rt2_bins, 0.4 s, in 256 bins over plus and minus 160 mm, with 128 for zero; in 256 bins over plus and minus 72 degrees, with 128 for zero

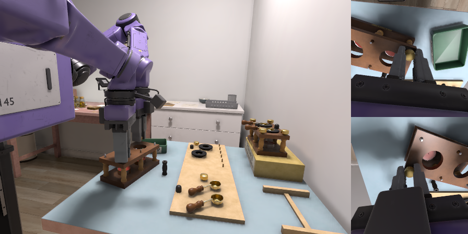R 360 -5 82, 0 0 -100, -16 99 0, 18. L 351 146 81, 0 0 -100, 20 98 0, 19. Base. Camera 535 -414 263, -12 97 -20, 99 13 2

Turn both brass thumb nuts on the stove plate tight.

0 128 128 128 128 128 43 230 128 128 128 128 128 43 232 128 128 128
